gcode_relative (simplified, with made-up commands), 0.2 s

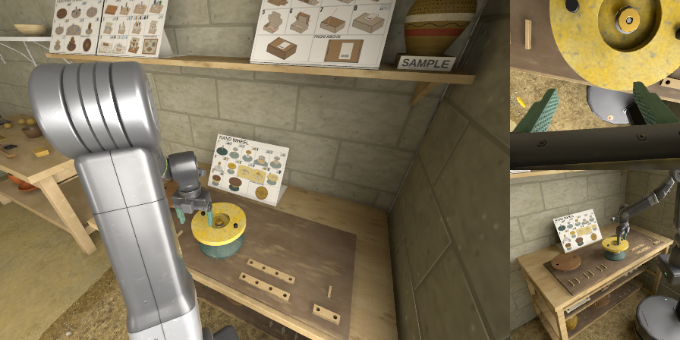R 449 -138 194, 0 0 -100, -63 -78 0, 90. Base. Camera -102 -40 731, 72 -44 -53, -52 -85 0

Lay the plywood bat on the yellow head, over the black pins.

G91 G1 X10.3 Y3.8 Z-2.2 A0.8 B-1.7 C-0.3 S89.6
